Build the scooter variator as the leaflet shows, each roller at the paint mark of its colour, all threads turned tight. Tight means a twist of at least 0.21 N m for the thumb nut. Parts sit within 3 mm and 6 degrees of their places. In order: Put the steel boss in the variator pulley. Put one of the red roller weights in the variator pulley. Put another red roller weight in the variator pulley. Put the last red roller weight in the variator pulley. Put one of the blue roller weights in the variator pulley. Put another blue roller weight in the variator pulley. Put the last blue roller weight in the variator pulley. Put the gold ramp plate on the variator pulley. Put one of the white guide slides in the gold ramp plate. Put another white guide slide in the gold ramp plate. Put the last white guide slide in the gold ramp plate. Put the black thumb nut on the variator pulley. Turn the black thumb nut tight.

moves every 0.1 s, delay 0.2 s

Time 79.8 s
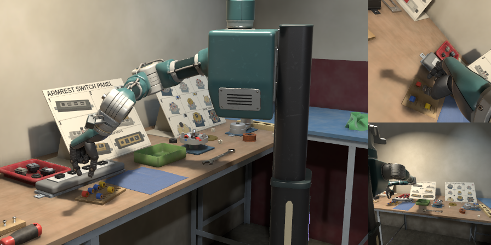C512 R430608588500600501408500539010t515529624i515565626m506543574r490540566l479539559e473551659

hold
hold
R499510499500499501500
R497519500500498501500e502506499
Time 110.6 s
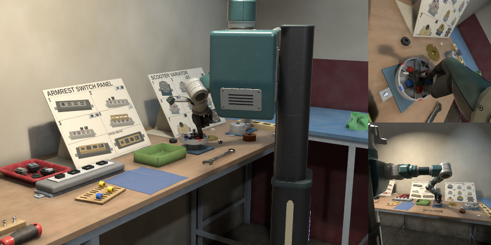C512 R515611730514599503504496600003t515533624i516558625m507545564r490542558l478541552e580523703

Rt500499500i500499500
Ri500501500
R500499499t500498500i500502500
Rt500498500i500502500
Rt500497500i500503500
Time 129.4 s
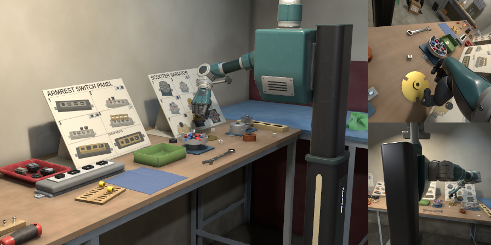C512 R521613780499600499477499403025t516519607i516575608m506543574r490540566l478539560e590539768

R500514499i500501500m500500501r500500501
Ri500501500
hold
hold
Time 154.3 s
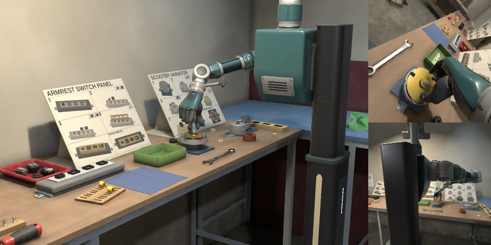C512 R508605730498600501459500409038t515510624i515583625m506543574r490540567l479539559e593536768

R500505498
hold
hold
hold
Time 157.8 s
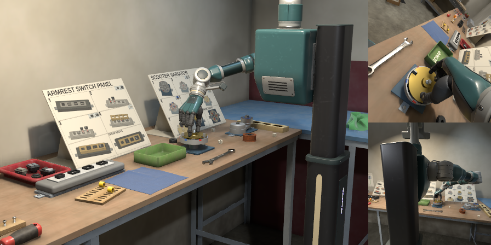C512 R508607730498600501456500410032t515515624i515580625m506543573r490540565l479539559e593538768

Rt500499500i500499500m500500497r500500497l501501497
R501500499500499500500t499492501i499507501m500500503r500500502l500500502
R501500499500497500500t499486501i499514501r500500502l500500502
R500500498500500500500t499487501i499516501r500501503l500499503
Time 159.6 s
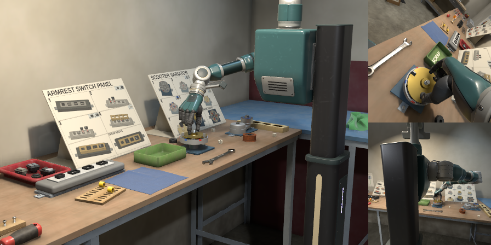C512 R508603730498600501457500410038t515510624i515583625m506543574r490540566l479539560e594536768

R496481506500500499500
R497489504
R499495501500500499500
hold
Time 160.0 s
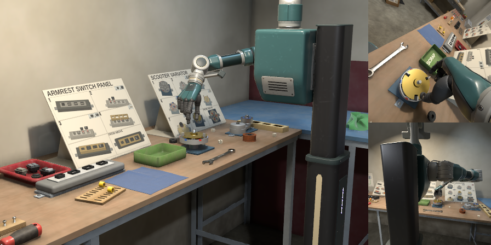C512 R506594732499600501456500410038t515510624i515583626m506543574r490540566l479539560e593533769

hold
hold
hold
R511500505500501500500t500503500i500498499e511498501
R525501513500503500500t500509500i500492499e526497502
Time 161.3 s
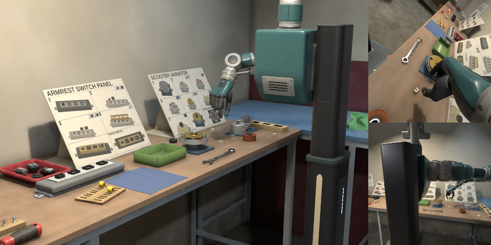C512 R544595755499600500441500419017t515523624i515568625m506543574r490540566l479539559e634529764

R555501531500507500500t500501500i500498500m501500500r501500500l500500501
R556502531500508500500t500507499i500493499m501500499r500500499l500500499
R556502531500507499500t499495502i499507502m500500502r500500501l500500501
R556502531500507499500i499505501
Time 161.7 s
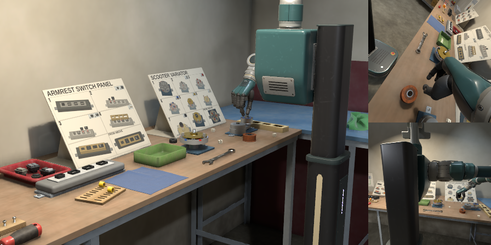C512 R567596770499600500433500426009t516529623i516563625m507543573r490540565l479539559e652526755

R555505531500507500500e521497484
R552510529500507500500t500498500e516498487
R541522522500505500500e506501496
R528531514501504499500
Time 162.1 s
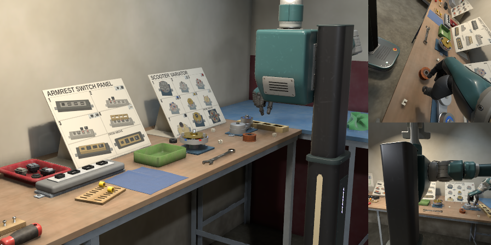C512 R590599784499600500426499433014t515526625i515567626m506543575r490540566l478539559e661525748

R513532507
R504525502
R500514499
hold
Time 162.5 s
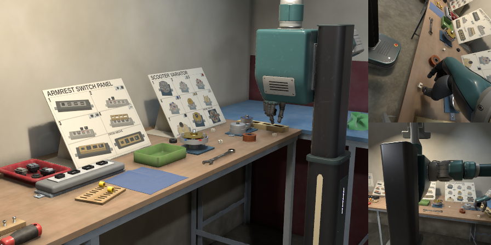C512 R598610788500600500423500436014t515526624i515567626m506543575r490540566l478539559e660525749

R500500498500500500500
hold
R500501499
R498509500501500501500
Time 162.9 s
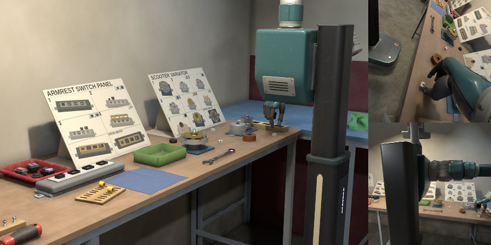C512 R598612788500600500424500436014t515526624i515567626m506543575r490540566l478539559e658525750

R497519500
R498523499
R499519499
R500511498
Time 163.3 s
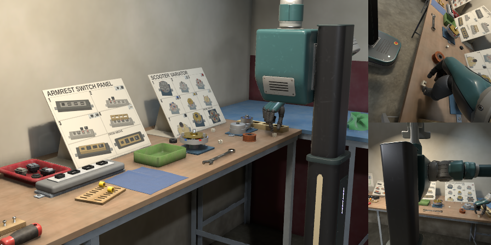C512 R597619789499600501424500435014t515526624i515567626m506543575r490540566l478539559e655526753

hold
hold
hold
R500499499
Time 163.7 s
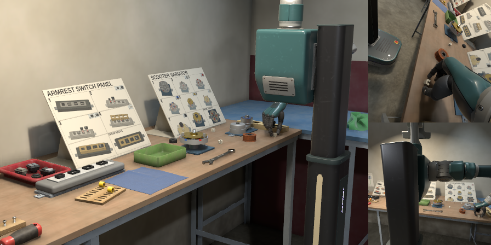C512 R597622788499600501424500435014t515526624i515567626m506543575r490540566l478539559e654527754

Rt500503500i500496500
Rt500506500i500494500
Ri500494500
Rt500505500i501494500
Rt500504500i501495500
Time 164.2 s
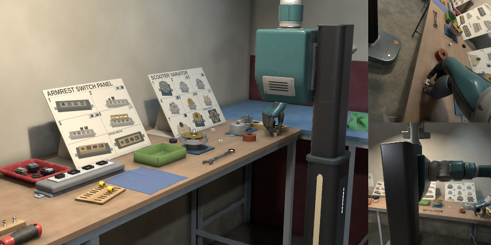C512 R597622788499600501424500436007t515530624i515562626m506543575r490540566l478539559e654527754

Rt500502500i500498500
Rt500504499i500495498m500500499
Rt500507498i501492497m500500497r500500497l501500497
R500497499
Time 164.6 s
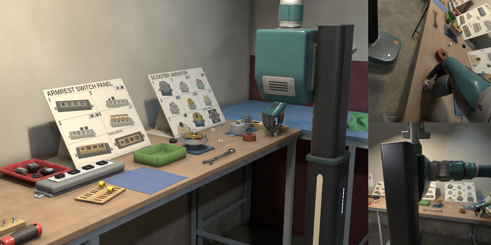C512 R597622788499600501424500435005t515532625i515560626m506543575r490540566l478539559e654527754

R500486499t501509498i501492498m500500497r500500497
R499471498m500500497r500500497l501500498
R497455497501499500500m500500497l500500498
R492446494500497500500t501508498m500500497r500500497l500500498
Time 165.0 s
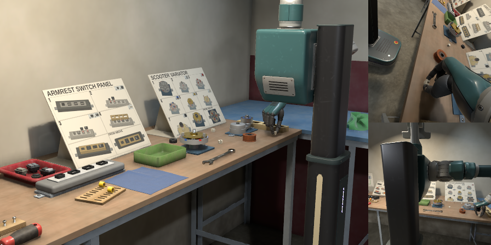C512 R597616789499600501424500436004t515532625i516559626m506544571r490540562l479539556e657526752

R476454484500491500500m500500497r500500497l500501498
R458470473499484500500
R446486467499480499500m500500497r500501498l500501498
R443496465499479499500
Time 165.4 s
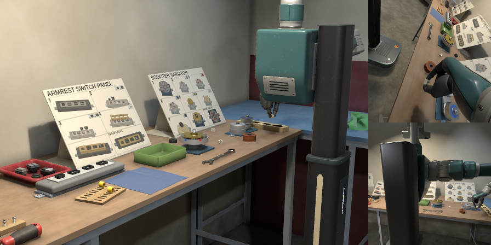C512 R588598782499600502432500427004t515533625i516559626m506544567r490540559l479540554e659525750

R443500464500478500500
R444500464500478500500m500501498r500502499l500501499
R444499464500478500500e450508526
R444500464499479500500e446505523
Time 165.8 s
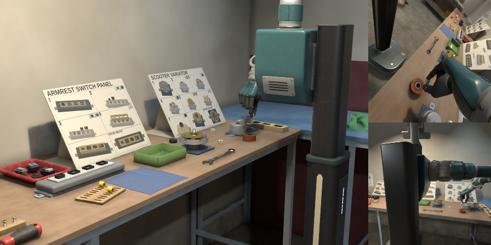C512 R564597768500600501458501409004t515533625i516559626m506544565r490541558l478541552e643528760

R444499465500479500500
R444500465500479500500
R444500465500479501500
R444499464500478501500e429505505
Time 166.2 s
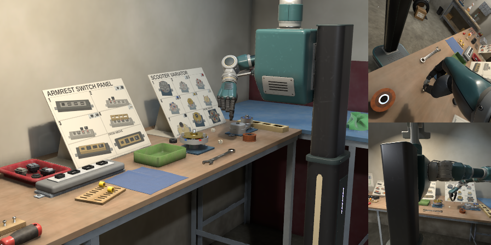C512 R540597753500600501488501401004t515533625i516559626m506545564r490543557l478541552e618531768

R444499464500478500500
R444499465500479500500
R445500465500480500500
R448501467500480500500e431503478
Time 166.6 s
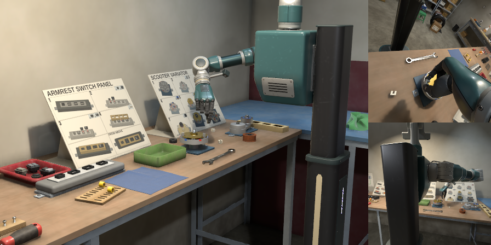C512 R517597738500600500519500402004t515533625i516559626m506545564r490543557l478541552e587534768

R460505474500484500500
R473508482500490501500
R488510491500495501500
R497509497
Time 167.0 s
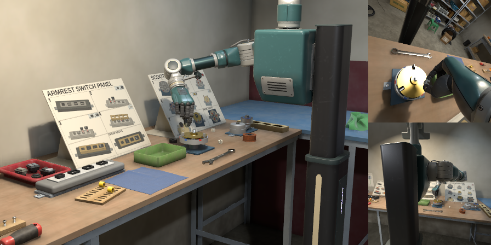C512 R499600726500600500541500409004t515533625i516559626m506545564r490543557l478541552e564536759

R501506499
hold
hold
hold
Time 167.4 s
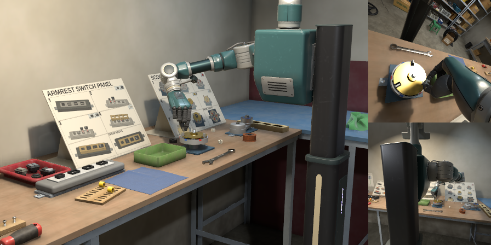C512 R499602726500600500543500409004t515533625i516559626m506545564r490543557l478541552e563538758

R500501497499501503500
R501503496498501505500
hold
R501501498
hold
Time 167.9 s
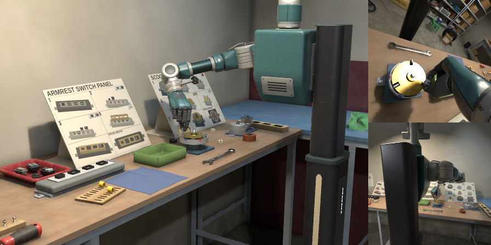C512 R499603725496600498542500409004t515533625i516559626m506545564r490543557l478541552e565538759

hold
hold
R501501498500501501500
R501502498500502501500
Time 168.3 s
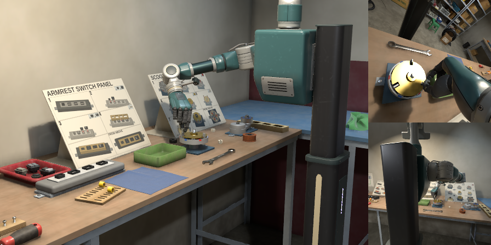C512 R498603725496600498542500409004t515533625i516559626m506545564r490543557l478541552e565539759

R501504498
R500504498
R500504498
R499504498
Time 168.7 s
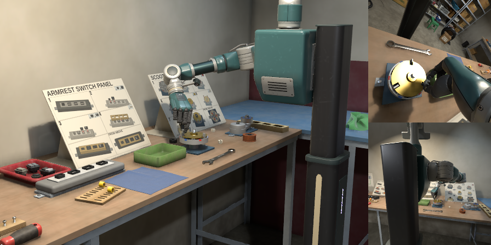C512 R499604725495600498540500408004t515532625i516559626m506545564r490543557l478541552e566539759

R499505498
R500505498
R500504498
R500504498
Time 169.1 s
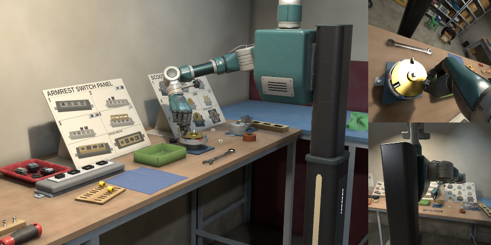C512 R498606725495600498540500408004t516532625i516559626m506545564r490543557l478541552e565540759

R500499498
hold
hold
hold
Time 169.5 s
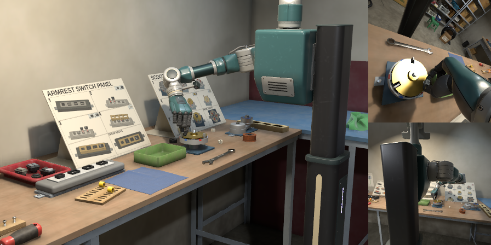C512 R498607725495600498540500408004t516532625i516559626m506545564r490543557l478541552e565541759

hold
hold
R500499499500500501500
R500498499499499501500
R499499499
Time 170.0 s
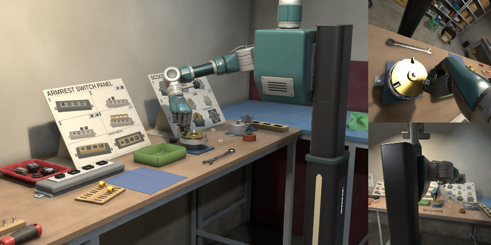C512 R498607725495600498540500408004t516532625i516559626m506545564r490543557l478541552e565541759

R499501499
R499502499
R499504499
R500500499
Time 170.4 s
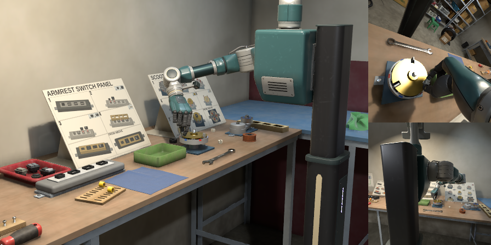C512 R498607725494600497541500409004t516532625i516559626m506545564r490543557l478541552e565541759

hold
hold
hold
hold
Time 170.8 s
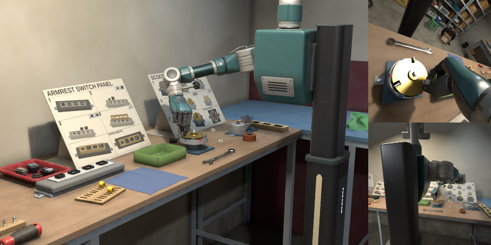C512 R498607725494600497541500409004t516532625i516559626m506545564r490543557l478541552e565541759

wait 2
R500499498500500501500
R500498498500499502500
R500498498500498502500
R500500497500498502500
R500502497
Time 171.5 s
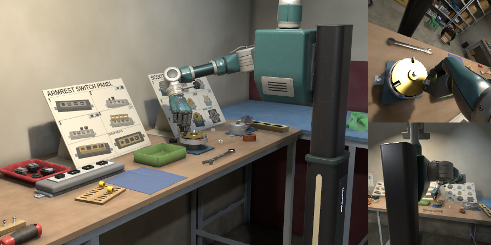C512 R498606725492600497542500409004t516532625i516559626m506545564r490543557l478541552e566541759

R500504498500500501500
R500499498
hold
hold
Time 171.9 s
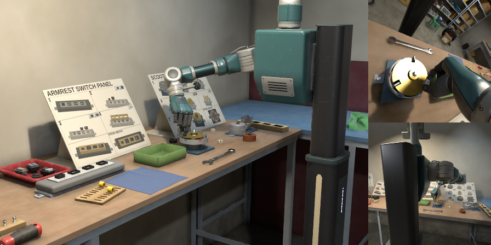C512 R498607725491600497543501410004t516532625i516559626m506545564r490543557l478541552e566541759

hold
hold
hold
Rt498509497
R500498499499498502500
